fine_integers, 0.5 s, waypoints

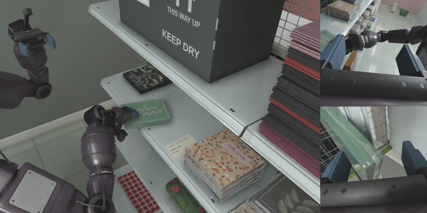R 665 -113 972, 79 1 -61, -61 0 -80, 94. L 436 124 1289, 18 -98 -7, -98 -18 4, 94. Camera 294 -925 1788, 42 65 -64, 84 -54 0
66452,-11349,97220,-16701,16648,-8139,9400,43632,12382,128874,14146,-11306,12750,9400

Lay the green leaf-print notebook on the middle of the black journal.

66270,-11311,99005,-15086,15372,-9812,5400,43620,12382,128909,14142,-11310,12755,9400
